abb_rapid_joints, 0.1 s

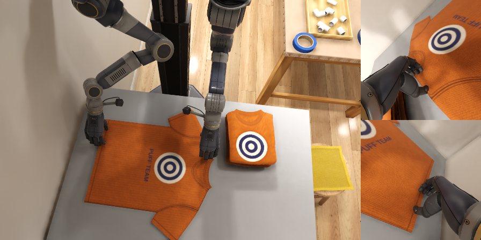R joints -89 37 134 107 6 -58 -59, 380 -229 804, 0 0 -100, 100 0 0, 45, tips 15 17 124, 21 77 125, 4 78 125, -12 78 122, -28 80 109. L joints -8 -18 7 108 2 -52 1, 382 203 805, 0 0 -100, -100 0 0, 45, tips 15 -17 124, 21 -77 125, 4 -77 126, -12 -78 122, -28 -80 109. Torso joints 654. Base. Camera 717 161 1890, -38 -6 -92, -13 99 -1
T_ROB_R: MoveAbsJ [-88.7,36.9,134.2,107.3,5.5,-57.9,-59.0], vmax, fine, tool0;
T_ROB_R: g_MoveTo 45.4;
T_ROB_R: Set_thumb [14.5,16.8,124.1];
T_ROB_R: Set_index [21.0,76.8,125.2];
T_ROB_R: Set_middle [4.1,77.6,124.9];
T_ROB_R: Set_ring [-12.4,78.1,121.8];
T_ROB_R: Set_little [-27.6,80.1,109.5];
T_ROB_L: MoveAbsJ [-7.7,-18.3,7.3,107.5,1.7,-52.5,0.9], vmax, fine, tool0;
T_ROB_L: g_MoveTo 45.1;
T_ROB_L: Set_thumb [15.2,-16.9,124.1];
T_ROB_L: Set_index [20.9,-76.7,125.1];
T_ROB_L: Set_middle [4.2,-77.3,125.5];
T_ROB_L: Set_ring [-12.4,-77.9,121.7];
T_ROB_L: Set_little [-27.8,-80.1,109.5];
Set_torso [653.9];
Set_base [0.0,0.0,0.0];

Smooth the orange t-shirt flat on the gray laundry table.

T_ROB_R: MoveAbsJ [-88.8,36.9,134.4,106.9,5.7,-57.5,-59.2], vmax, fine, tool0;
T_ROB_R: Set_thumb [14.7,16.7,124.1];
T_ROB_R: Set_index [20.9,76.8,125.1];
T_ROB_R: Set_middle [4.1,77.7,124.8];
T_ROB_R: Set_ring [-12.5,78.3,121.7];
T_ROB_R: Set_little [-27.6,80.0,109.5];
T_ROB_L: MoveAbsJ [-7.6,-18.6,7.2,107.4,1.7,-52.1,1.0], vmax, fine, tool0;
T_ROB_L: Set_thumb [15.4,-16.6,124.1];
T_ROB_L: Set_index [20.9,-76.9,125.1];
T_ROB_L: Set_middle [4.2,-77.1,124.8];
T_ROB_L: Set_ring [-12.4,-78.5,121.6];
T_ROB_L: Set_little [-27.7,-79.9,109.5];
